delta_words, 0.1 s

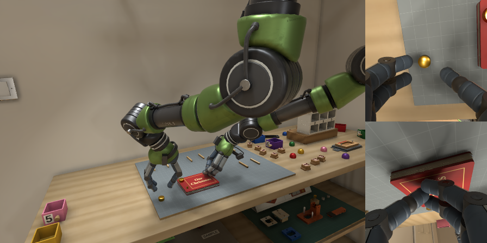R 70 373 706, -60 79 -16, 19 -5 -98, 0, tips 0 -5 144, 12 3 144, -12 4 146. L -88 349 594, -13 98 16, 98 11 18, 32, tips 0 25 145, 12 -24 147, -12 -24 147. Base. Camera 415, -2 24 97, 100 7 0

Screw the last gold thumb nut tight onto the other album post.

R right 2 down 3 tipaway 0t500502500i500502501m500499499 L left 1 down 4 tipnear 1 tipright 1t500500500i500500500m500500500 B500500500
